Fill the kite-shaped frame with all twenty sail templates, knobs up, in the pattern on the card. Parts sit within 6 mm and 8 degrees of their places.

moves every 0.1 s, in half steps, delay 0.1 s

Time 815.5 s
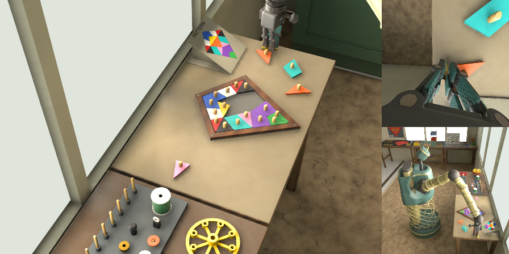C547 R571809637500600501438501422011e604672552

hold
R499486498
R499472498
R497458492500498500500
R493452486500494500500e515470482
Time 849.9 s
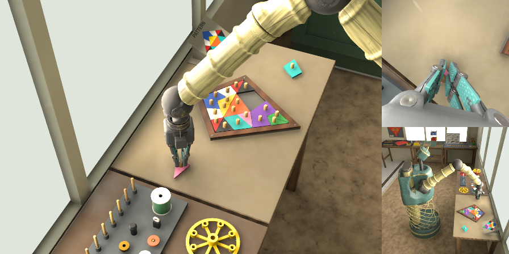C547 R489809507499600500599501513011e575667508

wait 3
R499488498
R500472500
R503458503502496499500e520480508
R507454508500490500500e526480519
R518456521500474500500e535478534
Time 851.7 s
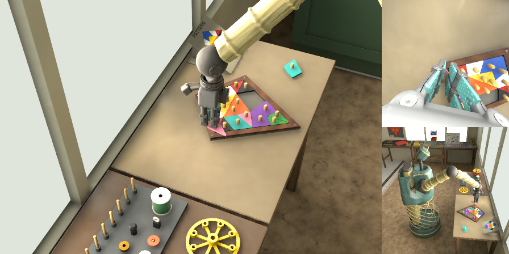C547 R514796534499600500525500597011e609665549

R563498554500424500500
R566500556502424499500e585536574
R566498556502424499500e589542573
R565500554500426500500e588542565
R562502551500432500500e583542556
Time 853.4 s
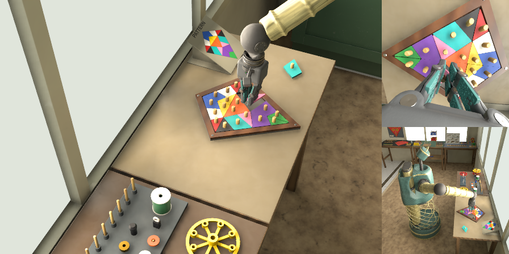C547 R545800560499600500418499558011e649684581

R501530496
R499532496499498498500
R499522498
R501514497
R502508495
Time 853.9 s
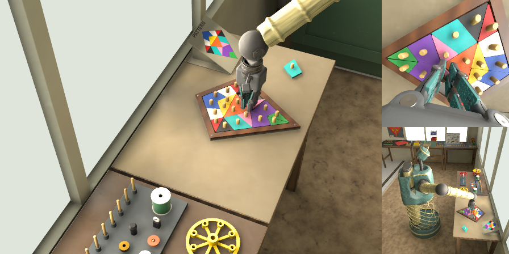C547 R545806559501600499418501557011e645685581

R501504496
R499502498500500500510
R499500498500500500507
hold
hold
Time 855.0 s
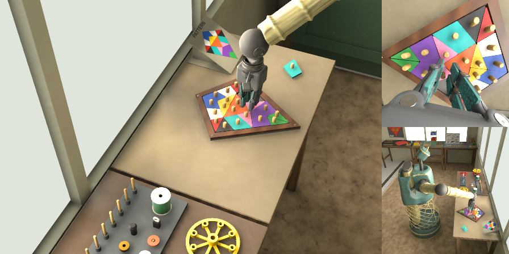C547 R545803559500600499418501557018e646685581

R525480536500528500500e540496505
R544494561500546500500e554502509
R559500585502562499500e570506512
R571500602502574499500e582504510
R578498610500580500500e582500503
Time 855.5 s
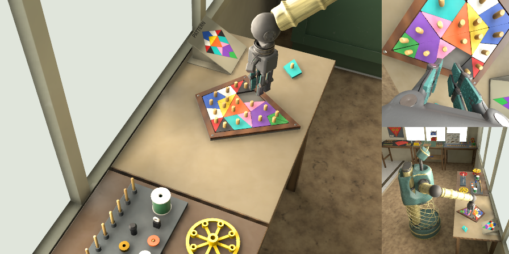C547 R556800575500600500447500585024e660685583

R580500610500580500500e569484493
R580500608501578497500e527440463
R575500601501574497500e481404439
R562502582503562497500e458410439
R548508560504546499500e453440455
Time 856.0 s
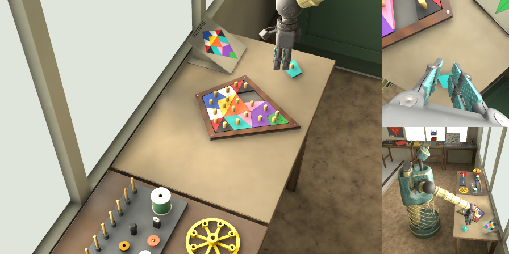C547 R577800604499600499516502599024e672674577

R530512536504526499500e459468474
R515510518502512499500e470484487
R505508507e476490491
R501506504e477490489
Re479490488
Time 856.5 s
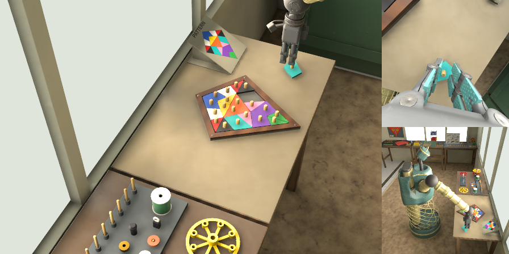C547 R583803611499600500534501594024e663665570

hold
hold
Re490498497
hold
hold
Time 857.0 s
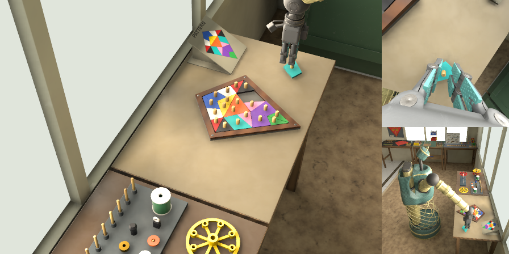C547 R583803611499600500533500594024e660663568

hold
hold
hold
R499498498
hold
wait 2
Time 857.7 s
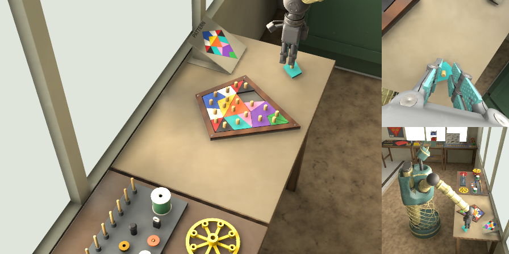C547 R583803611499600500533500594024e660663568

R501510497499502498500
R501522497
R501526497
R502520499500502500483
R502512499
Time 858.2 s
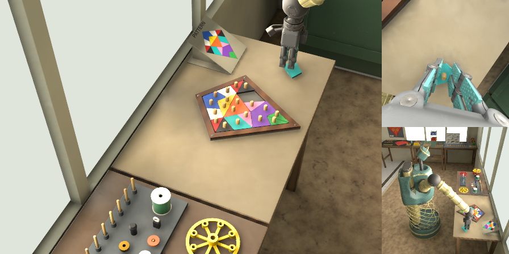C547 R583807610500600500534500594024e658664569

R499504498
hold
hold
R500502500500498500496
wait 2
R499488498
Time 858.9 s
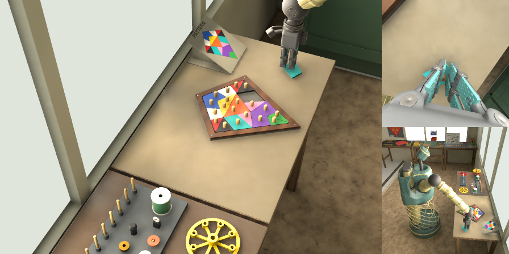C547 R583808610500600499534500594011e657665569

R497474499503502501500
R497458497503504501500e500472477
R493452492500510500500e486464467
R481454483499524498500e469462458
R472462474499540498500
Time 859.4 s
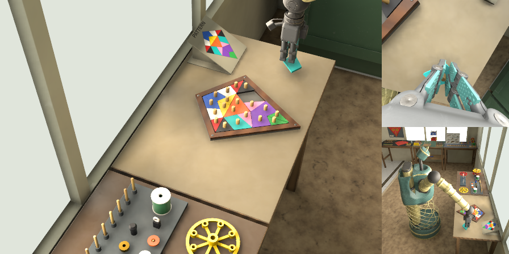C547 R582800610500600500540500591011e656660564

R462478464500556500500
R456492458500568500500
R452500453500572500500
R452500453500572500500
R454498452500572500500
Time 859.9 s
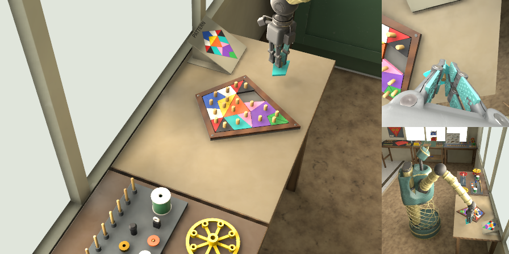C547 R570796599500600500584500554011e637651550

R455498450500574500500e429486442
R454498448501574502500e432488439
R456498447499572503500
R458498447498570501500
R460500451500566500500
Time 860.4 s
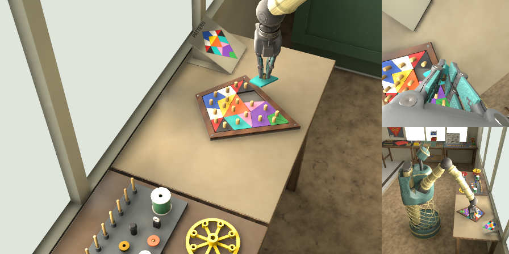C547 R558796585500600500599500487011e616647533

R467506459500554500500
R474512469500540500500
R485514482500524500500
R495512491500510500500
R499506496501504502500
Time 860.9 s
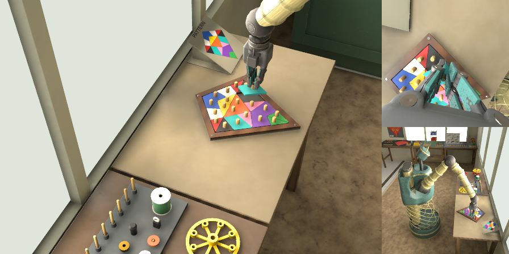C547 R551799577500600500587500450011e602648519

R499502498
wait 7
R500500500
hold
R500500500
hold
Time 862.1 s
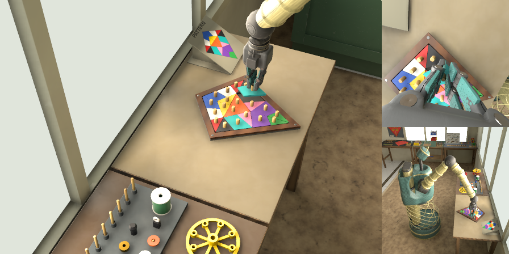C547 R551800577500600500586501450011e601649519

hold
R500514500
R501528497498502501500
R499530498
R500524500
R502516499
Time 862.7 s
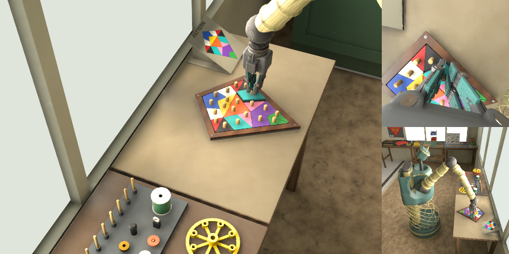C547 R551805577499600499586500449011e600651522

R502508499
R500504500
R499502498500500500510
R499500498502500499507
hold
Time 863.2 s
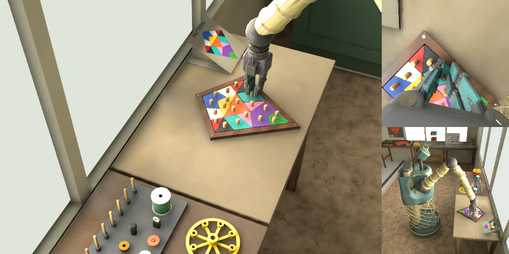C547 R551807577499600500586500449021e598653523

hold
hold
hold
R500486500
R500468500
R502450499
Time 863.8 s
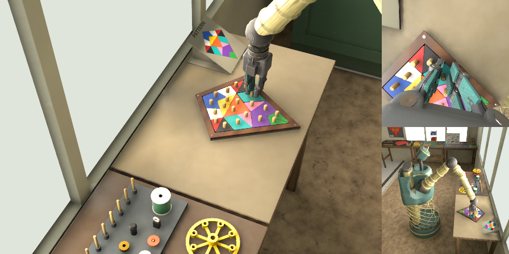C547 R551806577500600500586500449018e598652522

R503440497500500500527
R509426489e541458471
R519414481500500500540e552450461
R536412469500500500529
R548418456
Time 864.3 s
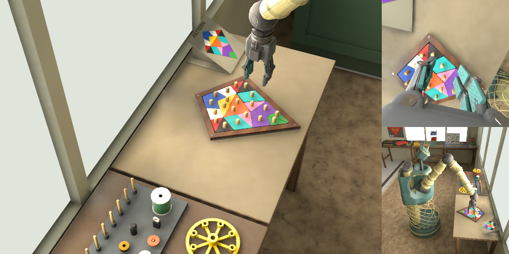C547 R553788575499600500586501449061e608642514

R553432450
R551446453
R541464465
R528480476
R513492487
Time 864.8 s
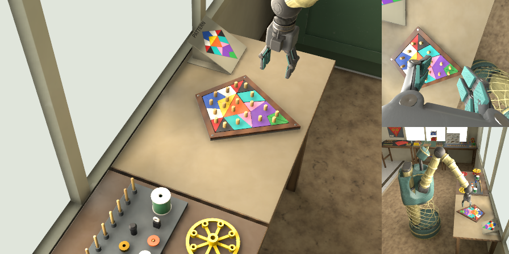C547 R566771563499600501586501449070e623630498

hold
hold
hold
hold
hold
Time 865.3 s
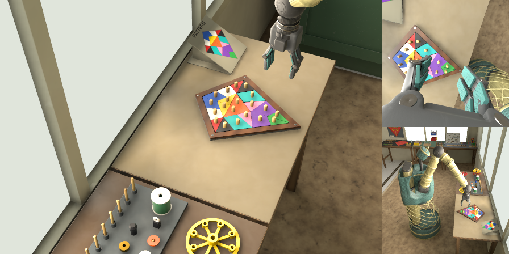C547 R567770562499600500586501449070e625629497

hold
hold
hold
hold
hold
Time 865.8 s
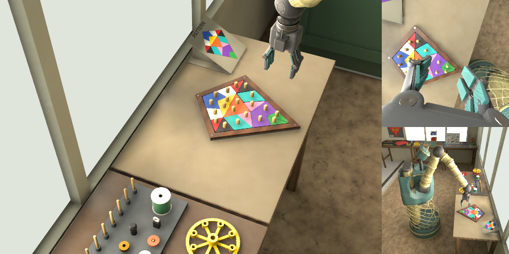C547 R567770562499600500586501449070e624629497

hold
hold
hold
hold
hold
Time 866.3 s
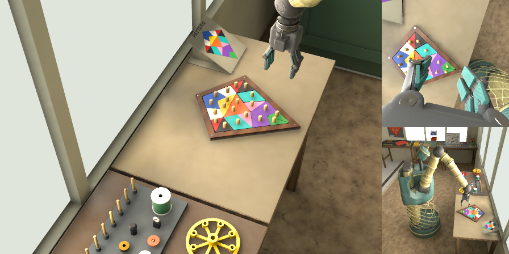C547 R567770562499600500586501449070e624629497

done
